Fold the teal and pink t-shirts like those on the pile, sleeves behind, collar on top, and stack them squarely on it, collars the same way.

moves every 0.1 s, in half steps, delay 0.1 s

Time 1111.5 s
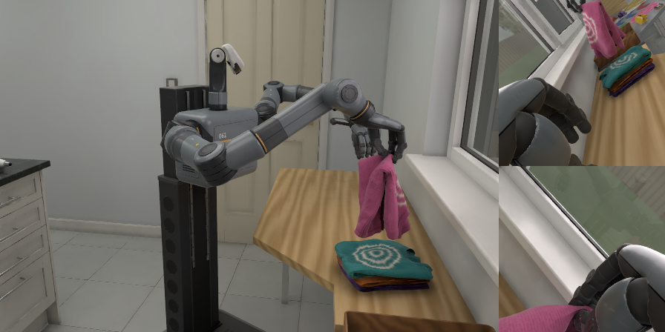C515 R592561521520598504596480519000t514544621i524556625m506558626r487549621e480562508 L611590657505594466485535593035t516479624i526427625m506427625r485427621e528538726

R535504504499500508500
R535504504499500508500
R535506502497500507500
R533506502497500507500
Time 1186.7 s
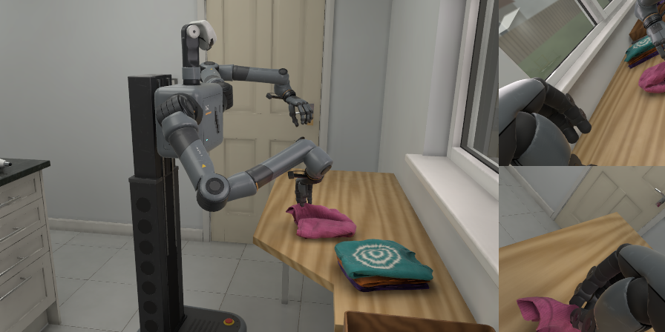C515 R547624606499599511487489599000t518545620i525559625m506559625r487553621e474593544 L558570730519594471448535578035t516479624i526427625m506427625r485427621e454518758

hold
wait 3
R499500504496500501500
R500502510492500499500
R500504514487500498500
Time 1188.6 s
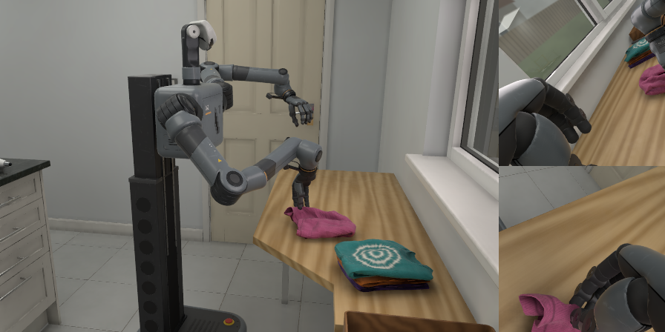C515 R547633619503596473488527595000t518545620i525559624m506559625r487553621e486591553 L558570730519594471448535578035t516479624i526427625m506427625r485427621e454518758

R498514525487500496500
R500512522487500498500
R499510520490500500500
R499510518492500499500
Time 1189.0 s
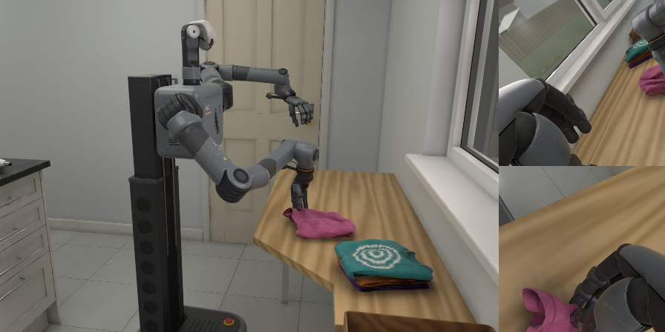C515 R547636624505592462488538592000t518545620i525559624m506559624r487553621e489591558 L558570730519594471448535578035t516479624i526427625m506427625r485427621e454518758

R500508514494500499500
R499504508
hold
hold
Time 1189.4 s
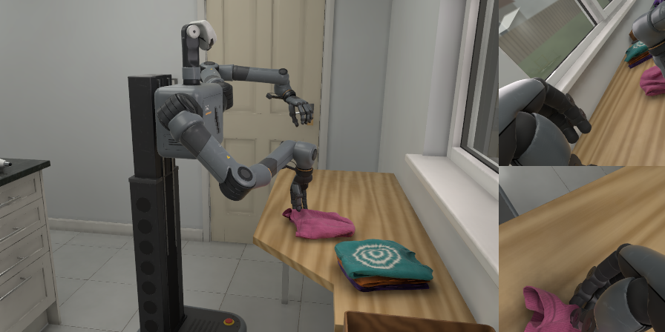C515 R547638627505591458488542590000t518545620i525559624m506559624r487553621e491591561 L558570730519594471448535578035t516479624i526427625m506427625r485427621e454518758

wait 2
R502502498
R505504495
R507508495
R509508492
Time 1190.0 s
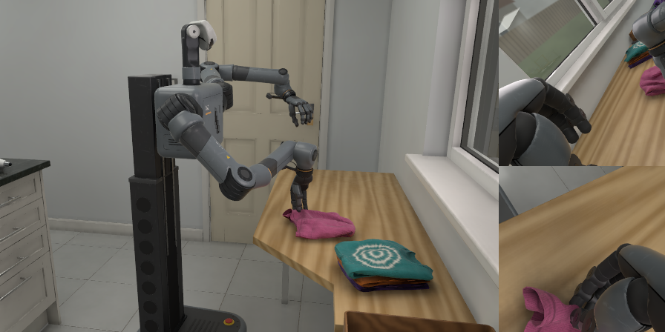C515 R547638626505591458488542590000t518545620i525559624m506559624r487553621e491591561 L558570730519594471448535578035t516479624i526427625m506427625r485427621e454518758

R509508494
R507506495
Rt503521490i499482493m500490496r500502500
Rt500503499i499493497m500497498r499506500
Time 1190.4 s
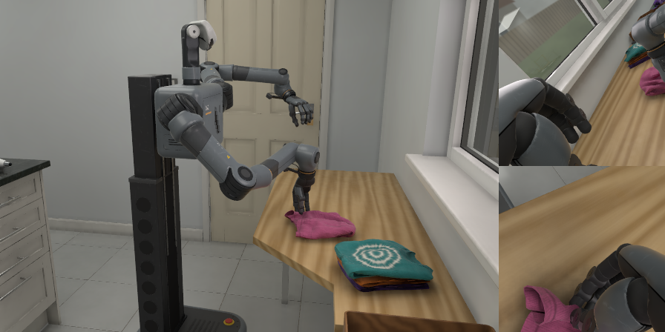C515 R549640625505591458488542590000t518545620i525559624m506559624r487553621e492591561 L558570730519594471448535578035t516479624i526427625m506427625r485427621e454518758

Rt499488503i500503500m500504500r499509500
Rt499485503i500504500r499509500
Rt499484503i501506501m500506501
Rt500492501i500503500m500502500
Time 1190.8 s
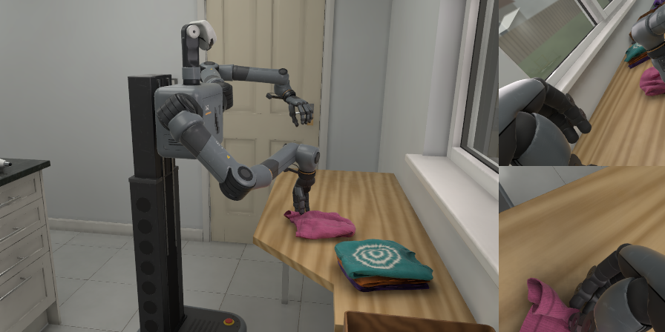C515 R549640625505591458488542590007t517537622i525560624m506561624r486560621e492591561 L558570730519594471448535578035t516479624i526427625m506427625r485427621e454518758

Rt500498500i500501500
Rt500499500i500502500m500501500r500502500
Ri500503500m500503500r500503500
Rt500498500
hold
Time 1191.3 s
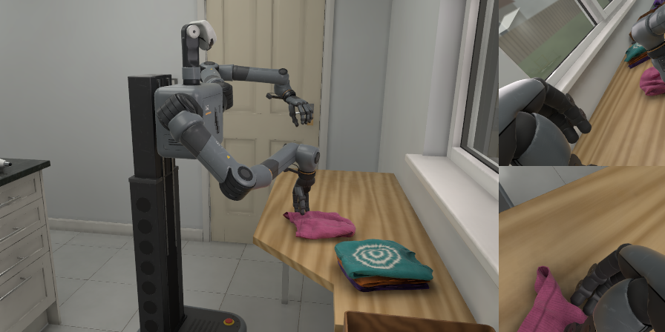C515 R549640625505591458488542590019t517529624i525565625m506564625r486565621e492591561 L558570730519594471448535578035t516479624i526427625m506427625r485427621e454518758

Rt500498500i500502500m500502500r500502500
R499492504502498500500
R499484506504498499500t500497500i500503500m500503500r500503500
R499478508506500501500i500502500m500502500
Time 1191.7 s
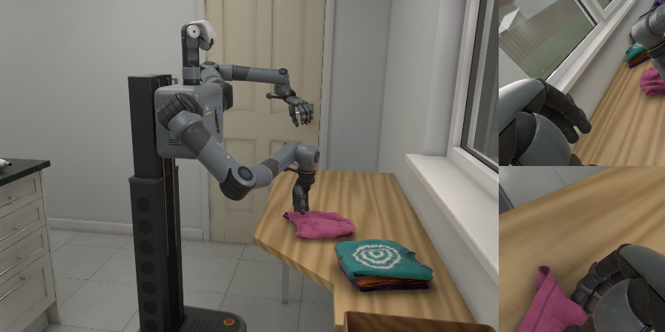C515 R549639626506591459488541590024t517527624i525567625m506567624r486567621e492590561 L558570730519594471448535578035t516479624i526427625m506427625r485427621e454518758

R499476506506502501500i500502500m500502500r500502500
R499474504508502501500
R502472498508502501500t500499500i500501500m500501500r500501500
R505470495508506501500
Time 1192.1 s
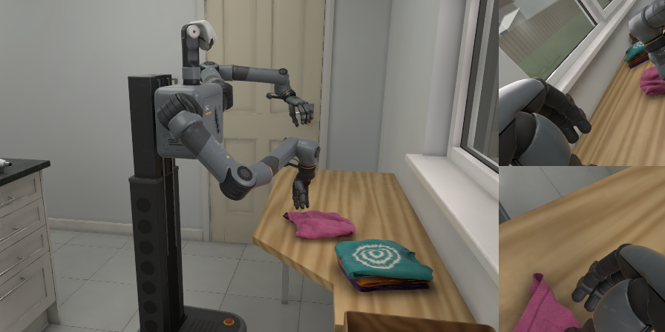C515 R549633627505593464489536592029t517525624i526569625m506570625r485570621e492590560 L558570730519594471448535578035t516479624i526427625m506427625r485427621e454518758

R507466493510510500500t500498500i500501500m500501500r500501500
R510464488510514500500t500499500
R512464486510516500500t500499500i500501500m500501500r500501500
R516468485508518501500
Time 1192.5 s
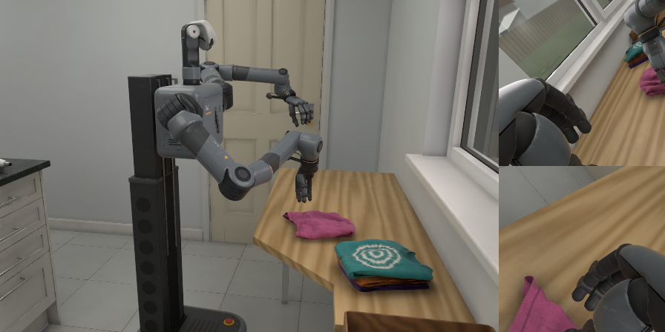C515 R551626625502596471496529596031t517523623i526570625m506570625r485570621e491590558 L558570730519594471448535578035t516479624i526427625m506427625r485427621e454518758

R517474483508520501500
R517482481506520501500
R517490481504520499500t500499500
R517494481504520499500
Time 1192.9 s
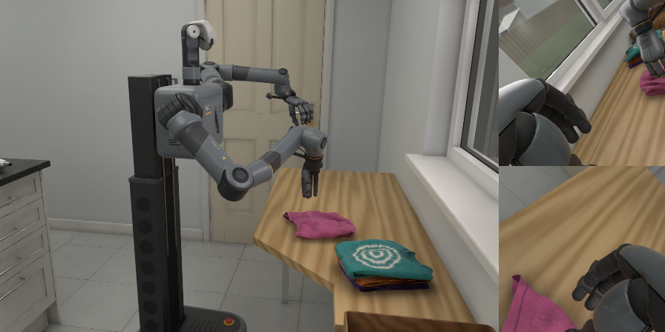C515 R554621622497597476511524596031t517523623i526571625m506571625r485571621e490589556 L558570730519594471448535578035t516479624i526427625m506427625r485427621e454518758

R519496479504520499500
R520496476502520500500
R522496476502520500500i500501500m500501500r500501500
R522496474502520498500
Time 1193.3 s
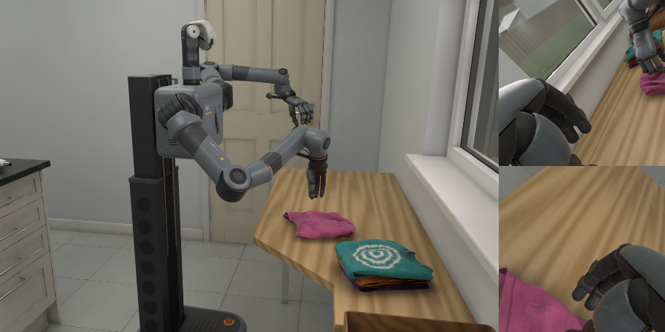C515 R559620617494598479525522594032t516522623i526571625m506571625r485571621e489590554 L558570730519594471448535578035t516479624i526427625m506427625r485427621e454518758

R523496472502522498500
R525496469502522500500
R525498469502520500500
R525498467502520498500
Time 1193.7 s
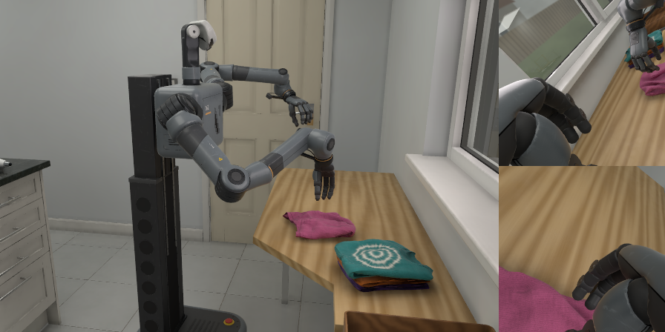C515 R564619611491598482541520589033t516522623i526572625m506572625r485572621e488590553 L558570730519594471448535578035t516479624i526427625m506427625r485427621e454518758

R525498467502522498500
R527498467502522498500
R526498465502520500500
R526498465502520500500
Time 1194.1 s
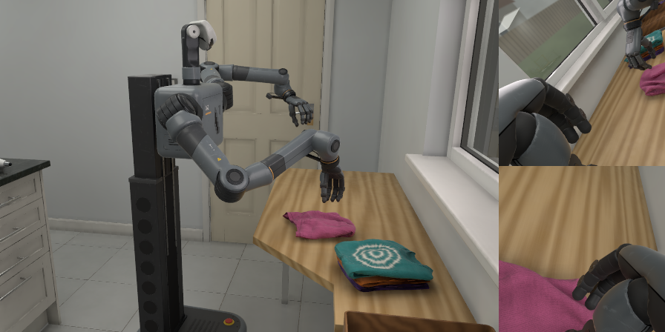C515 R570619604490598485555519582033t516522623i526572625m506572625r485572621e487589552 L558570730519594471448535578035t516479624i526427625m506427625r485427621e454518758

R526498465500520498500
R526498465500520498500
R525498467500518500500
R523498470500516500500
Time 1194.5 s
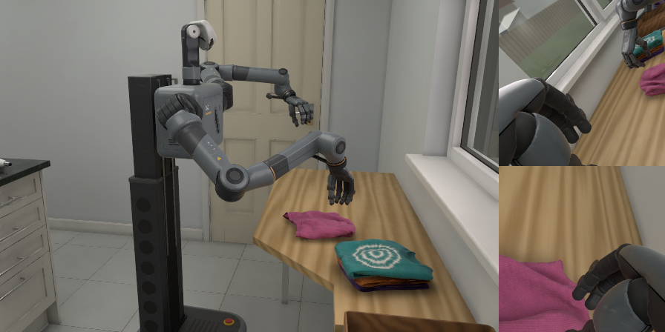C515 R576619597488598487567518572033t516522623i526572625m506572625r485572621e488588551 L558570730519594471448535578035t516479624i526427625m506427625r485427621e454518758

R523498470500516498500
R522500472500516498500
R520500472500516500500
R518500475500514500500
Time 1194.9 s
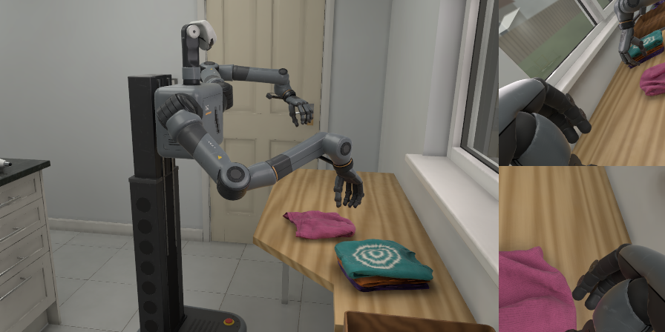C515 R581619590487598488575518564033t516522623i526572625m506572625r485572621e489587550 L558570730519594471448535578035t516479624i526427625m506427625r485427621e454518758

R518500477500512500500
R517498481500510498500
R513498483500508498500
R506500489
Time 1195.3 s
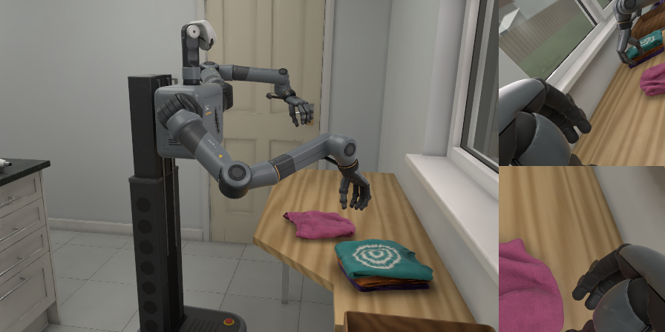C515 R585618586486598490580517557033t516522623i526572625m506572625r485572621e490586550 L558570730519594471448535578035t516479624i526427625m506427625r485427621e454518758

hold
hold
hold
R500500500 L504504489502498502500
L508508478502496502500
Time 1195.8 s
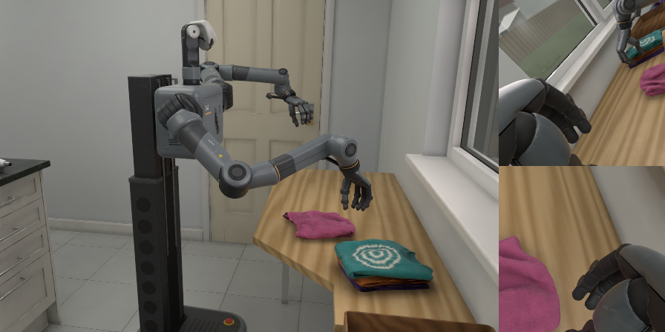C515 R585618585486598490581517556033t516522623i526572625m506572625r485572621e490585550 L558570730519594471448535578035t516479624i526427625m506427625r485427621e454518758

R500500498 L511512470504494501500
R499500496500502502500 L512512465505492503500i500501500r500501500
R499500496 L512514463505492503500
R502500498 L514514461505492503500
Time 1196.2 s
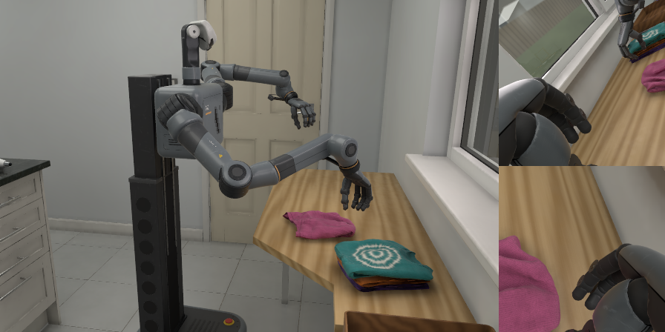C515 R585619584485598490581518556033t516522623i526572625m506572625r485572621e490585550 L561573724518595475444531577035t516479624i526427625m506427625r485427621e456516758

R502500498 L515516457507492505500
R499500496 L516520455507490505500
R499500494 L517520448507490505500
L517520446507490505500t500499500m500501500
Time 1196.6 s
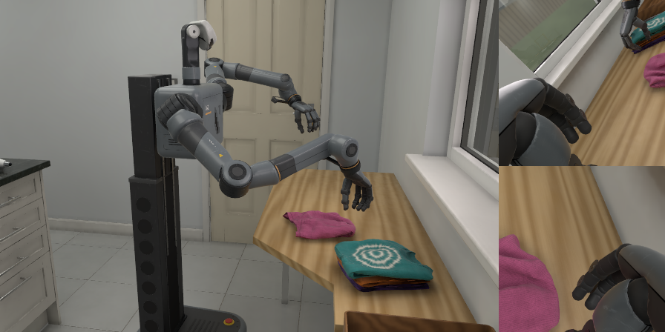C515 R585619584485598490581518555033t516522623i526572625m506572625r485572621e490585550 L565577715516597480438525574035t516479624i526428625m506427625r485428621e460513758

R501502496500502500500 L517524446507488505500
R501502496 L519526444507488507500m500501500
R499500496 L518526438507488507500
R499500494i500499500m500499500 L517526436507486507500
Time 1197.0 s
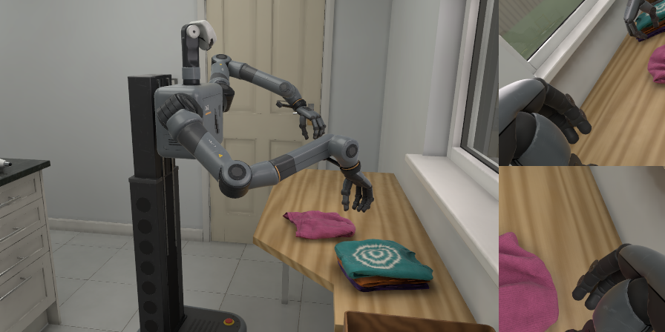C515 R585619583485598490582518555033t516522623i526572625m506572625r485572621e490585550 L569582704512598487430518570033t516478624i526428625m506428624r485428621e470510757

R501500494 L515528432508486509500
R501500494498502502500 L514530431508486509500t500499500r500501500
R501500496 L515532432508486509500i500501500
R501502496r500499500 L515532434508486509500
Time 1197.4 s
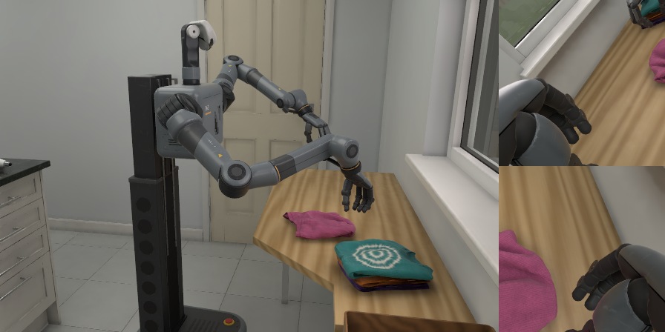C515 R585619581484598490582519554032t516522623i526571625m506571625r485572621e490585550 L573588689507600495423509563033t516478624i526428625m506428624r485428621e483513757

R501500494 L517530434508484509500
R499500494500502500500 L514530431508484509500t500499500
R499500494 L512532429506486509500t501500500m500501500
R499500494 L510534431506486509500
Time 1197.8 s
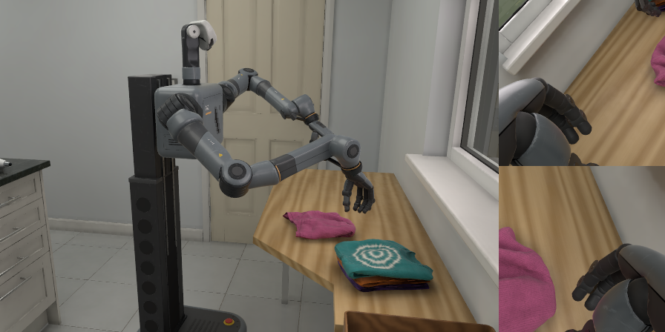C515 R586619580484598489582519553032t516522623i526571625m506571625r485571621e490585549 L576595675499600500416499554032t517477624i526429625m506428624r485428621e500527756

R501500494 L509534434508486511500e574560457
R501502494 L509534434508486511500i500501500r500501500
R501500494500502502500 L509532434506486509500t499500500
R499500494t500501500 L507534434506486509500
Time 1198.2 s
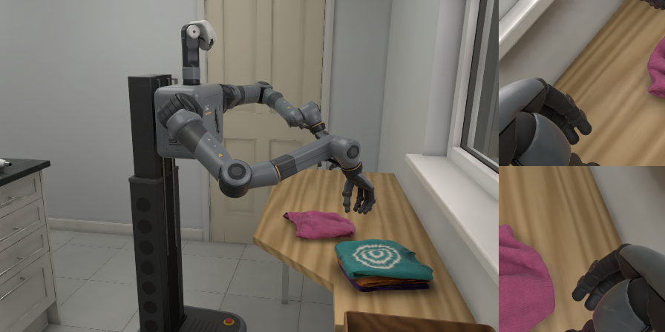C515 R586619579484598489583519553032t516522623i526571625m506571625r485571621e490585549 L579603660491599505411489544031t517477624i526429625m506429624r485429621e517542747

R499500496 L507532436504488510500
R499500496 L506532438504488511500
R501500496 L506532440504488510500
R501500494500502500500 L504532442504488510500
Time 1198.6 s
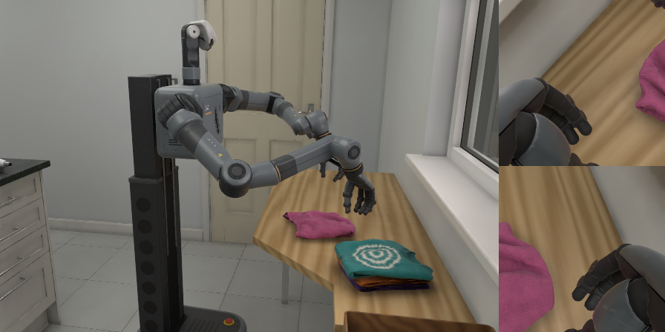C515 R586619578483598490583520552031t517523623i526571625m506571625r485571621e490584549 L581610646482598506408480534031t516477624i526430625m506429624r485429621e528551734

L503530445504488510500
R499500496 L503528449504488510500
R499500496i500499500m500499500 L502526453503490508500e519514446
R499500496 L500526455501490508500e515514449
